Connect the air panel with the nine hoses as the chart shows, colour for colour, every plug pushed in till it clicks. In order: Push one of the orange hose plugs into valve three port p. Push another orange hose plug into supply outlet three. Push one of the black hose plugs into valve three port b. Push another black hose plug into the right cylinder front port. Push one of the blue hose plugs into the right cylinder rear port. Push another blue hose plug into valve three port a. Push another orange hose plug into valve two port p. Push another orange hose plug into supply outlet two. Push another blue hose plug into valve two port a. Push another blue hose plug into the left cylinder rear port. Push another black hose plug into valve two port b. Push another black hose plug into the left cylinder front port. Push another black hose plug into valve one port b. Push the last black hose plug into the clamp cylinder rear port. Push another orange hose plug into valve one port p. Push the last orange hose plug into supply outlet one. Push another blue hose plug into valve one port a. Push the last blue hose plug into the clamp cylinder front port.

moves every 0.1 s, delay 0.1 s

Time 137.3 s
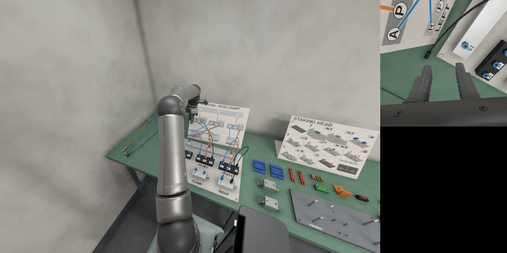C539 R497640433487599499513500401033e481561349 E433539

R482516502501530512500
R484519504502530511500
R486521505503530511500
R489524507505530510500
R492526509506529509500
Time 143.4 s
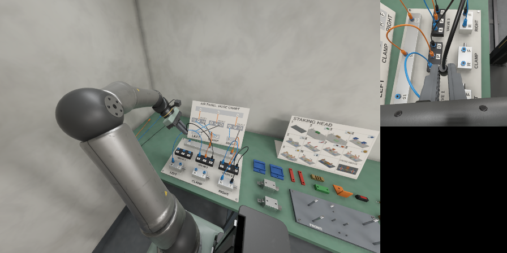C539 R492616373565576492488500401011e456531294 E433539

R486541486500471501500
R487544489500472500500
R487547493500473500500
R489548496500474500500
R492547499500477501500
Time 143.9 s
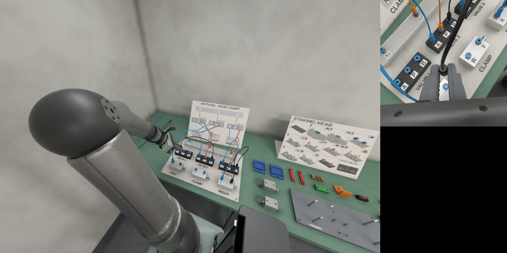C539 R485640366559576527541500409011e452531288 E433539

R494544501500482501500
R498533502500489501500
R501522502
R502511501
hold
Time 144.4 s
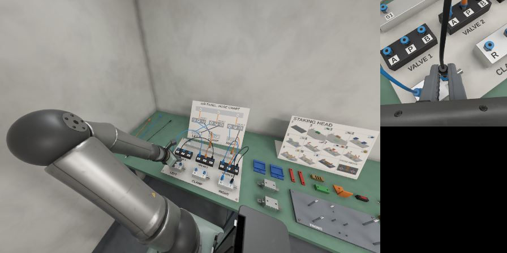C539 R484659367551576539561500421011e435542293 E433539

hold
hold
hold
hold
R500503501
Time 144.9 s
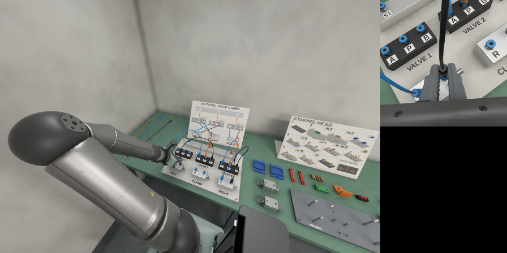C539 R484659367551576539561500420011e435542293 E433539

R500507500
R499507500
R500506500
R500508500
R500509500
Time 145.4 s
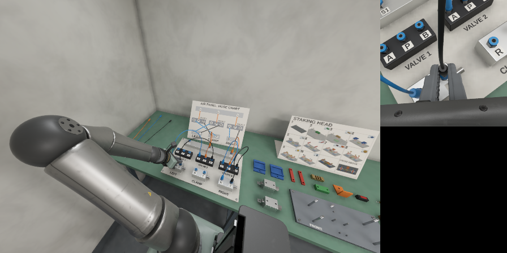C539 R484663367551576539561500421011e430546295 E433539

R500510500
R501512500
R500512500
R500514501
hold
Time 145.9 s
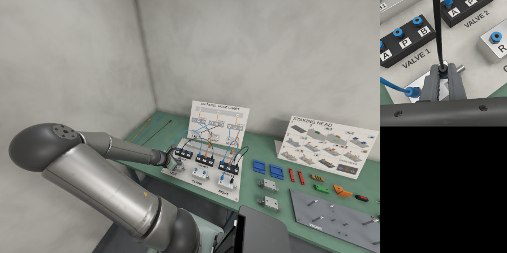C539 R484666367553575540560501420011e424551296 E433539

hold
R501506501
R501502501
R501500501
R501499501
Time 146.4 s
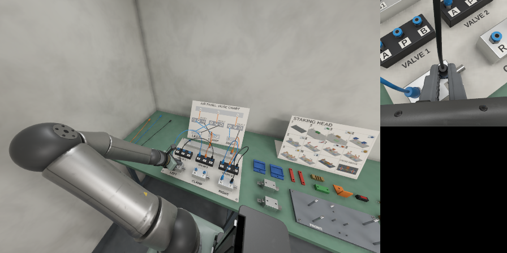C539 R484666367552576540561500420011e426550296 E433539

hold
hold
hold
R500499501500500500513
R500500501
